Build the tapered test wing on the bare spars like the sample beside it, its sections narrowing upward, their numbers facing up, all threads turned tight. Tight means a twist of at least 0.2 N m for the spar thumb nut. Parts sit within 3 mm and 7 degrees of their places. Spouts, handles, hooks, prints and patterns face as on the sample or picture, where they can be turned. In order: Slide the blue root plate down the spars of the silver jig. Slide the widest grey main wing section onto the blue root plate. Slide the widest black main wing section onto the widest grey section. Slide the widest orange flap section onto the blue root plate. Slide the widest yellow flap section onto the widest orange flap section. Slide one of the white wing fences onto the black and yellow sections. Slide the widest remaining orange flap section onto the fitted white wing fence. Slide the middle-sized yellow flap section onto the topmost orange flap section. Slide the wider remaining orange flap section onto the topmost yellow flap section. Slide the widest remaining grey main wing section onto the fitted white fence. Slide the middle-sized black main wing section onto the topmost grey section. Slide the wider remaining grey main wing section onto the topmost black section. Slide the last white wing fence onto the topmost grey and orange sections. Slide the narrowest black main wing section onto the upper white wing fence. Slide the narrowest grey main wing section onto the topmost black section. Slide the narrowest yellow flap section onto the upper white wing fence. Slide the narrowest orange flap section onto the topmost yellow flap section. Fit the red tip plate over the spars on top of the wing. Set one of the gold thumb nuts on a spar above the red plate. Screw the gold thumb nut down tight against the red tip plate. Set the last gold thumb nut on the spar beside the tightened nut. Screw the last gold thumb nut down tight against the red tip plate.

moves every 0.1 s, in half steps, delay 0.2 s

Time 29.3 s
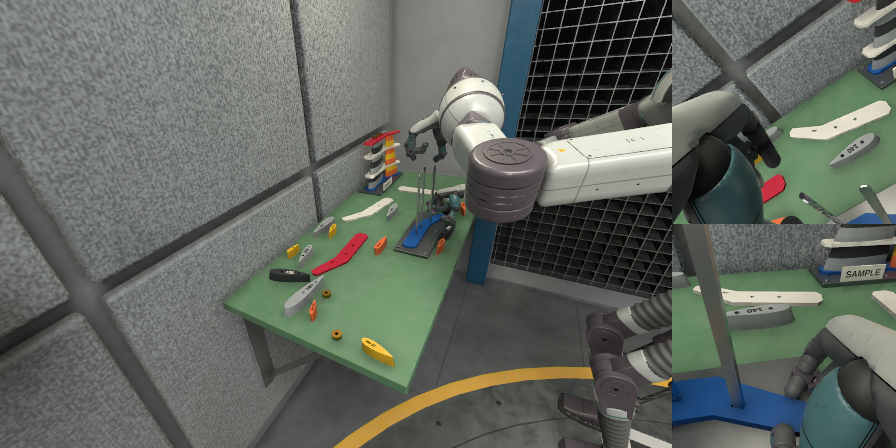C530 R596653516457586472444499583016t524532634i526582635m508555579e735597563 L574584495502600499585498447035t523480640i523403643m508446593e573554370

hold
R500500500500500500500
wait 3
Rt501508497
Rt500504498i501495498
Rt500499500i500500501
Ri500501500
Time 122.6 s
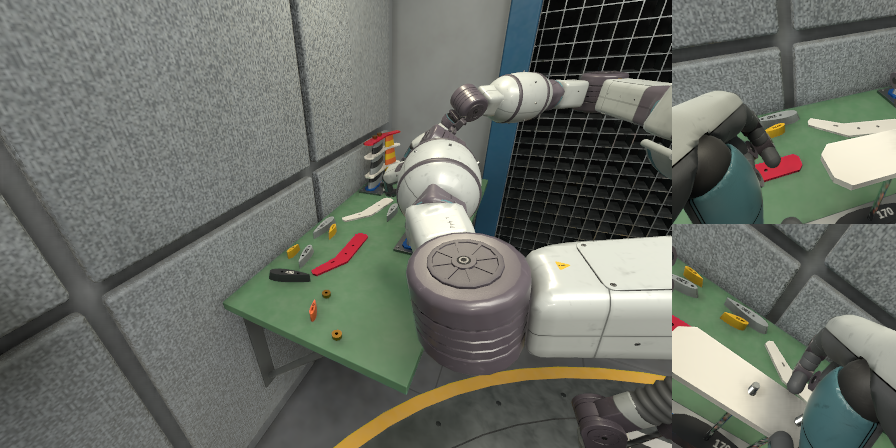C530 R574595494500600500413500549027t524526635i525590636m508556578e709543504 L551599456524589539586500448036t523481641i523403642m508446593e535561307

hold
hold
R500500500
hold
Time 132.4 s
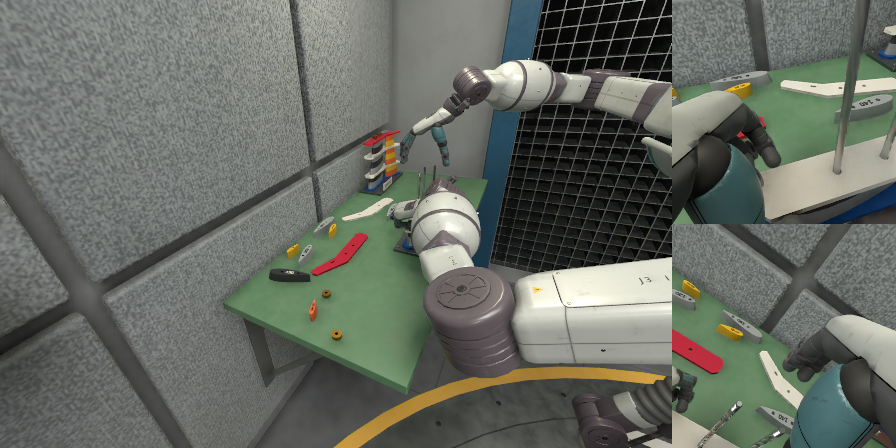C530 R574583494500600501413499549119t522487652i533630654m509629655e709541504 L562636471523589539586500448035t524480640i524404641m508445592e547586323

R508490498500490500500t499511501i500491501m500494500
R516480498500482500500t499513501i500489501m500491500
R528466495498466500500t500512500i501490500m500489500 L500500500
R540462496496450501500t500511500i501489500m500489500
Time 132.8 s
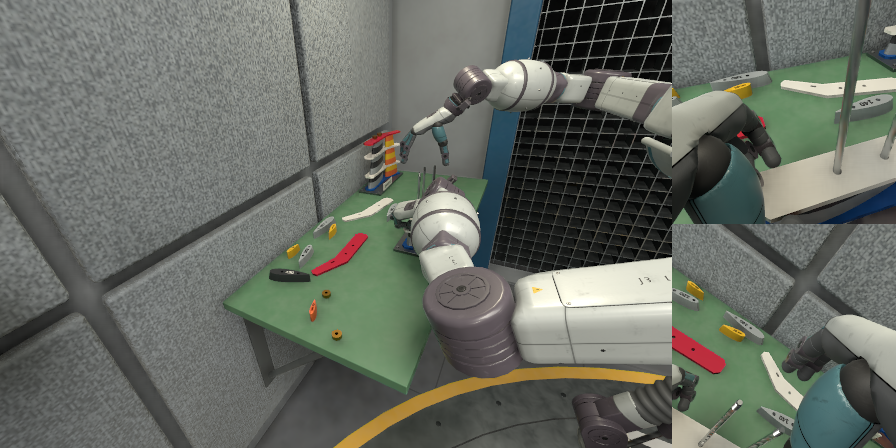C530 R574582493500600501411499545113t521493653i533624655m509628655e710541504 L561636472523589539586500448035t524480640i524404641m508445592e547586323

R549478506496442501500t500511500i500489500m500489500
R553502515496438501500t500511500i500489500m500489500
R547526523496438499500t500512500i500489500m500489500
R540540527496438499500t500511500i500489500m500489500e516512492
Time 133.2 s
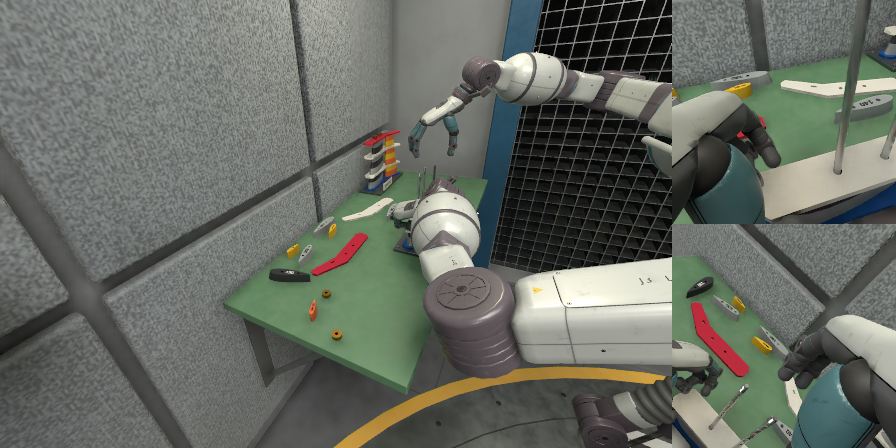C530 R582576493499600500401499514085t521507653i534611655m509614655e719544501 L561636471523589539586500448035t524480640i524404641m508445592e547586323

R534546526497436497500t500510500i500489500m500489500e500510498
R530546527497436497500t500509500i500489500m500488500e489502505
R527546526497438497500t500508500i500489500m500488500e475494508
R527550524497438497500t500508500i500495500m500488500e468492512
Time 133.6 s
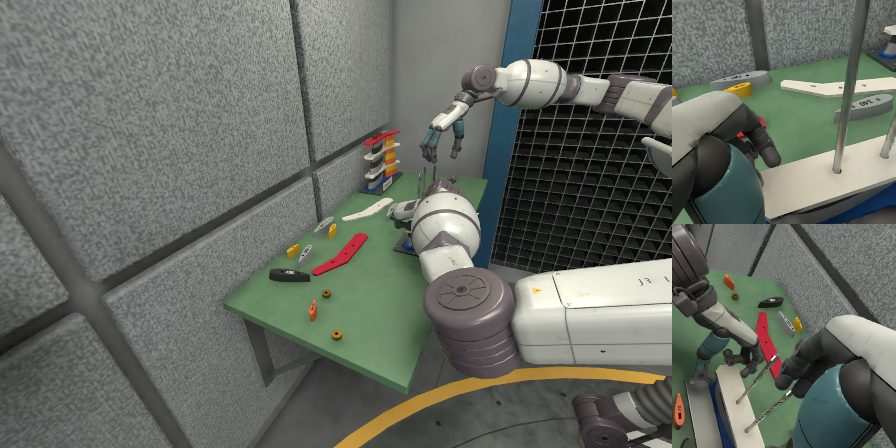C530 R591583498500600498406499467058t521520653i534597655m509601655e724546499 L562636471523589539586500448035t523480640i524404641m508445592e547586323

R524546523497438497500t500502500i500495500m500495500e458490513
R524548523497436497500t500502500i500497500m500495500
R522546523499436496500t500499500i500499500m500499500
R522548523500438494500t501509498i499496499m500494498
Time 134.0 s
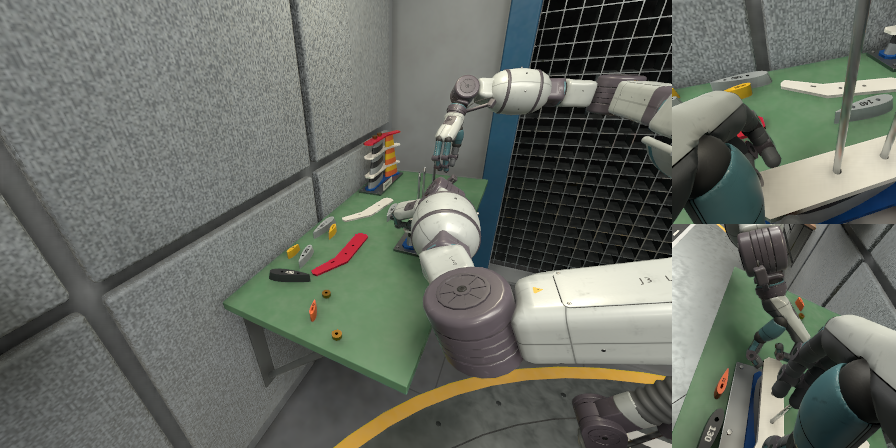C530 R597593503502600497430499428038t521529653i534588655m509587655e718545501 L562636471523589539586500448035t524480640i524404641m508445592e547586323

R522548523500438494500t500501500i500499500m500499500
R522546521499436494500t500503500i500498500m500498500
R522546521500436494500t500509498i500495499m500496499
R524546523503436495500t500500501i500501500m500501500
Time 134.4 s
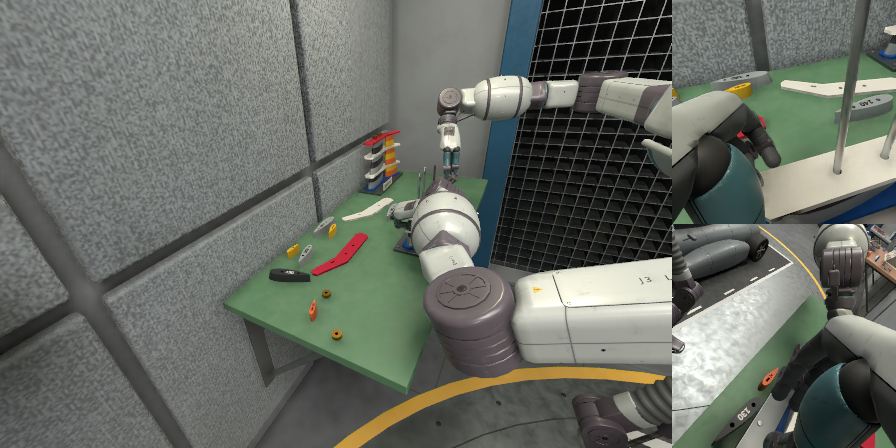C530 R603603508504600498470499404030t522533652i533584654m509583654e708542504 L561636472523589539586500448035t524480640i524404641m508445592e547586323

R524548523503436495500i500502500
R526548522503438495500t500494501
R526548522503438495500e462496506
R529548524503436495500t500499500e468492504
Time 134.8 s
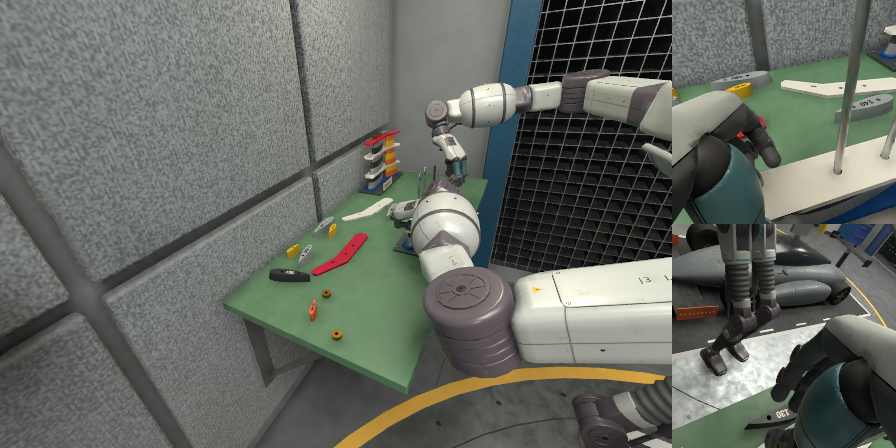C530 R608613513506600501518500402029t521534653i533584654m509583654e697542506 L561636472523589539586500448035t524480640i524404641m508445592e547586323

R529548524503436495500e476498502
R533550523503438495500
R535550524505436495500
R538548525505438497500
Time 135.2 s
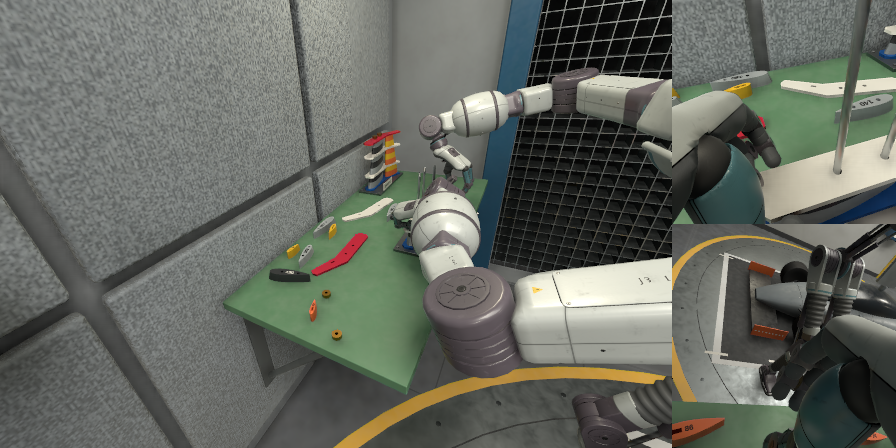C530 R614623518506600505560500420033t521531653i533585654m509584654e691541507 L561636472523589539586500448035t524480640i524404641m508445592e547586323

R541544523503444497500
R538538519504452499500
R531530515504464499500
R521520511504474499500
